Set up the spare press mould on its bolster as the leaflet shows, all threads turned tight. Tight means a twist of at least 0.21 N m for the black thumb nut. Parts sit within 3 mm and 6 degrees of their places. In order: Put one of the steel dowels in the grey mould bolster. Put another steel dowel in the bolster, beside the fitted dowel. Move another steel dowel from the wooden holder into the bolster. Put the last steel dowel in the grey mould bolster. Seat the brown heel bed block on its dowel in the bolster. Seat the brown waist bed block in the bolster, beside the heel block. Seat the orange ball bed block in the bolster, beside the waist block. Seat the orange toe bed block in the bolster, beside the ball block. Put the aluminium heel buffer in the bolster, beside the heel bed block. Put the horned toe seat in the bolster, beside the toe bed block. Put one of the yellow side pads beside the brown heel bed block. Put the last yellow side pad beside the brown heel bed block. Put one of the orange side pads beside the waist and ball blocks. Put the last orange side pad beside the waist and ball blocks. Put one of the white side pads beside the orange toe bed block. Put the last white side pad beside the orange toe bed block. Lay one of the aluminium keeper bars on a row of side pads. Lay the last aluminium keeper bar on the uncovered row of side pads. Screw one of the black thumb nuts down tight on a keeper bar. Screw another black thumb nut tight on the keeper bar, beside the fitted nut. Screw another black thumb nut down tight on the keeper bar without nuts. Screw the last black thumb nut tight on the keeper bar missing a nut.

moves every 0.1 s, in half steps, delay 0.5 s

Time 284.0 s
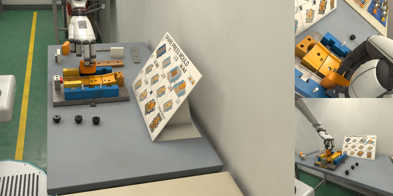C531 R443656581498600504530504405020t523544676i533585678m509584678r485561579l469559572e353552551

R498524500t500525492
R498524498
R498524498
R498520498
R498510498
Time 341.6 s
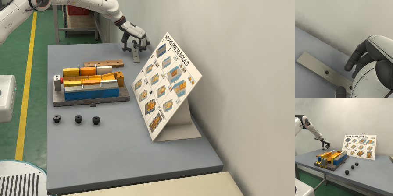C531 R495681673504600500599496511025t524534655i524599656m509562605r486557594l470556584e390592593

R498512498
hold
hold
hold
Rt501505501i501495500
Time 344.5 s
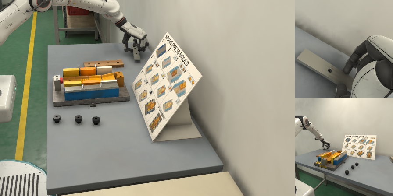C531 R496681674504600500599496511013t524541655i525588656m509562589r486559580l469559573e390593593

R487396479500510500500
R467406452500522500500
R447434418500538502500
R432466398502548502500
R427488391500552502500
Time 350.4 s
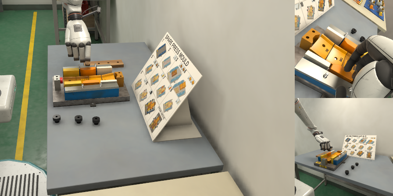C531 R440660589508600502524500403022t524536655i524597657m509562606r486557594l470555584e354553555

Rt500499502i499502503m500500501
Rt501491511i499513513m499501516
Rt500474521i501531521m498513545
Rt499463519i504541515m499553564
Rt498461507i507533504m501582549
Rt498476499i508515499m502568521
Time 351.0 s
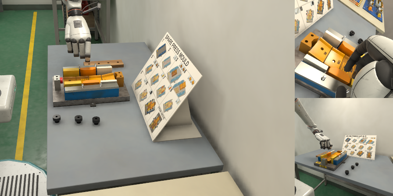C531 R440658589507600502524500403023t524536655i524597657m509562606r486557594l470555584e354553555

Ri504505499m501532502
Ri503501500m501509499
hold
R503490486t500506501i501495501m500495500
R508476468t500511501i501489501m500488500
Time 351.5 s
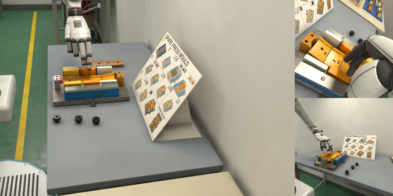C531 R440658589507600502524500403128t522490677i529647677m508631679r486557594l470555584e354553555

R516474439t500513501i500487501m500488500
R524486401498498502500t499512500i500489500m500489500
R532496376498498504500t499512500i500490500m500488500
R534498370498500504500t500512500i500490500m500488500
R534498368496500502500t500512500i500490500m500488500
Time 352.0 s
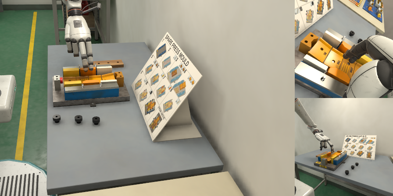C531 R440657589507600502524500403136t522487676i533646678m509647678r486557594l470555584e354553554

R532500368494500502500t500511500i500490500m500488500
R532498368494500502500t500510500i500490500m500488500
R535500366494500502500t500509500i500489500m500488500
R532504370t500509500i500488500m500488500
R532510370494500500500t500509500i500487500m500488500
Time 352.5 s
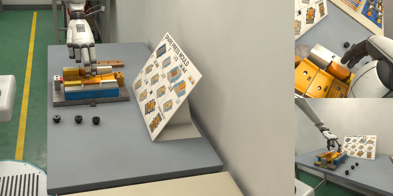C531 R448654559504600502526501403093t521510677i533625678m509624678r486557594l470555584e348550544

R529534388494500502500t500509500i500487500m500494500
R521570417t500510500i500493500m500494500
R511586451t500502499i500497499m500497499
R503572482t501513497i499491498m500490497r500500497l500500498
R498548496t500503500i500499500m500499500r501500500l500500501
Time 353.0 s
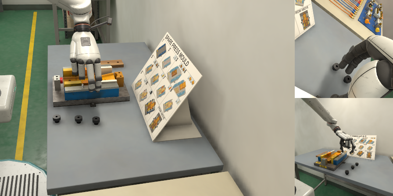C531 R457655523501600500526500404058t521526677i533606679m509603678r486557594l470555584e350551540

R500520502t500506499i500497499m500498499r500500499l500500499
Rt499496502i501503501m500503502r500500501l500500501
Rt500498501m500502501
Rr500500501
Ri500501500
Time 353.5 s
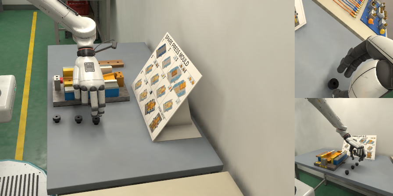C531 R461672507499600498527499404031t522540675i533592677m509592676r486557592l470555583e362553538

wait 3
R500510498500504500500
R500522496500506500500
R500528496
R498524498
R498514500
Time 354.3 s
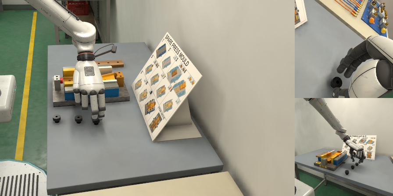C531 R462673507500600497526497404036t521538677i534595678m509595678r486557594l469555584e362553539

hold
hold
R498498500t500503500i500497500m500497500
Rt500505500i500495500m500495500
Rt500505500i500495500m500495500
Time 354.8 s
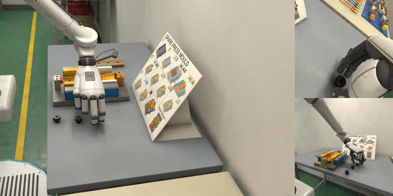C531 R462679506500600497524497403036t521538677i534595678m509595678r486557594l469555584e366555539

Rt500504500i500494500m500495500
Rt500504500i500494500m500495500
Rt500504500i500494500m500499500
Rt500501500i500499500m500499500
Rt500506498i499497499m500496498r500500499l501500499
Rt501512496i499495497m500493497r500500496l501501496
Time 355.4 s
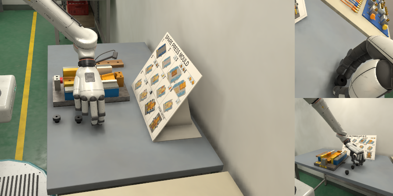C531 R462679506500600497524497403027t522543677i534591678m509591678r486557594l469555584e366555539

Rt501511497i499495498m500494498
R498496500t501511497i499495498r500500496l501501496
R498476500r500500496l501501497
R500456500i499494499m499494498r500500496l501501497
R500446500t501512497r500501496l500501497
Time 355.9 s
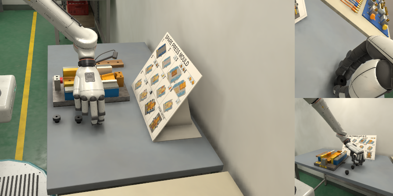C531 R462679506500600497524497403022t522544677i534586679m509588678r486557593l470555584e366555539

R498450500t501513497i499493498m500493497r500501496l500501497
R500468498t501514496m500493497r499501496l500501497
Rt501515496r499501497l500501497
Rr499501497
R498500500m500493497r500502498
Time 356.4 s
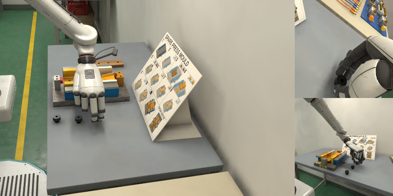C531 R462674506501600497524497403020t522545676i534586678m509587678r486557586l470557578e363554539

B499500500
B492504500
Ri498493498r499502499l500500499 B479511500
R494496502 B466519501
B458523501
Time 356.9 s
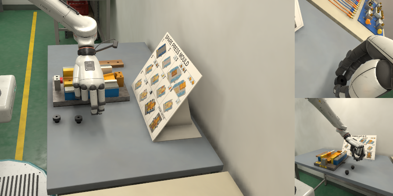C531 R462668506500600497524497403020t522545676i534585678m509587678r486559581l469559573e360553539

B455524501
B458523501
B465519501
B479512500
B492504500
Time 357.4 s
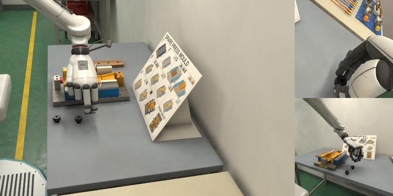C531 R453668509500600498524498403020t522545676i534585678m509587678r485561579l469559572e350553541

hold
hold
hold
hold
R502470502500498500500
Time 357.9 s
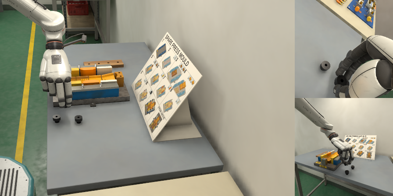C531 R430667515501600497524497403020t522545676i534585678m509587678r485561579l469559572e328553547

R509444511500494500500
R532428536500478500500
R556434562500462500500
R577456583500448500500
R584486594502442500500
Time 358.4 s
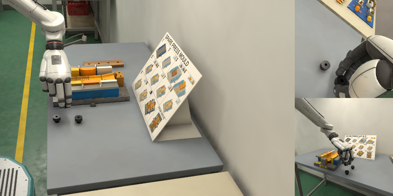C531 R431668515500600497524497403020t522545676i534585678m509587678r485561579l469559572e329553546

R588498596502440500500
R580502590502444498500
R556512564502460496500
R534518538502476496500
R513514515504490496500
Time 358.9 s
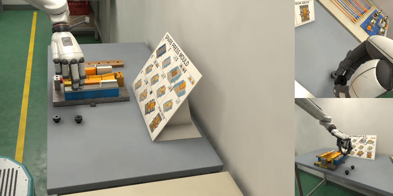C531 R445652530500600497554497416020t522545676i534585678m509587678r485561579l469559572e328553548

hold
hold
hold
hold
hold
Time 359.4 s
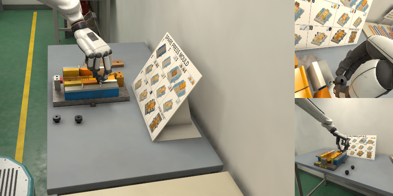C531 R461655547500600497581498441020t522545676i534585678m509587678r485561579l469559572e335555550

R498500498500500498500
R500500496
hold
R498502498
R498506500
R498508500
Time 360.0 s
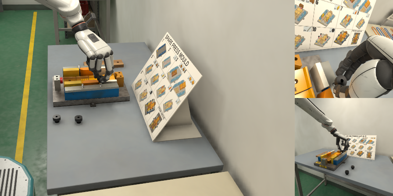C531 R461656548501600499581498442020t522545676i534585678m509587678r485561579l469559572e335555550

hold
hold
hold
hold
R496506500
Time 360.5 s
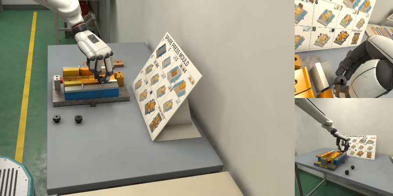C531 R461656547502600499581497442020t522545676i534585678m509587678r485561579l469559572e335555550

R496512500500504500500
R496510500498516500500
R498504500500530500500
R498500500500542500500
R498500502500546502500
R498500502498532502500
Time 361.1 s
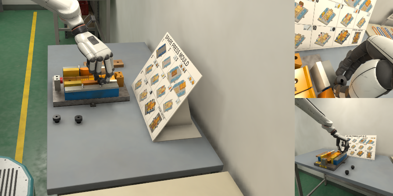C531 R461659547502600499581497441020t522546676i534585678m509587678r485561579l469559572e336555550

hold
hold
R520496493t502510497i499494498m499494498
R541494487t501503499i500498499m500498499
R546492477t502502500i501503501m500502501
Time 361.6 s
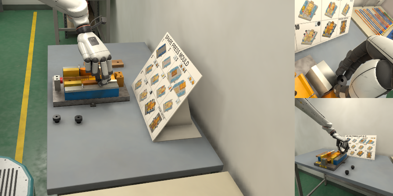C531 R461659547502600498558498419019t521546676i534586678m509588678r485561579l469559572e342558553

R534496466t500505499i501506501m501505501
R515498461t497505499i500505501m500505501
R499498458t496503499i500504500m500504500
R480498463t494500499i500504500m500503500
R468498472t490498499
